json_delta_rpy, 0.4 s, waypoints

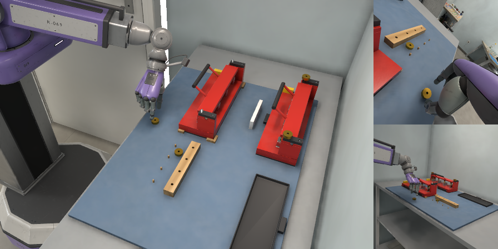R 548 81 63, 0 0 -100, 11 -99 0, 21, tips 15 19 122, 15 75 123, 6 36 86, -8 31 78, -18 32 70. Base. Camera 1026 -629 820, -33 64 -69, 89 46 0

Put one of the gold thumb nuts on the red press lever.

{"arm": {"position": {"x": -4.0, "y": -0.5, "z": -5.8}, "rotation": {"roll": 0.2, "pitch": 0.2, "yaw": 0.1}, "grip": 0.20, "thumb": {"thumb_x": 0.1, "thumb_y": 2.3, "thumb_z": 0.0}, "index": {"index_x": 0.0, "index_y": -2.0, "index_z": 0.0}, "middle": {"middle_x": 0.0, "middle_y": 0.0, "middle_z": 0.1}, "ring": {"ring_x": 0.0, "ring_y": -0.2, "ring_z": -0.4}, "little": {"little_x": 0.5, "little_y": 0.4, "little_z": -0.2}}}
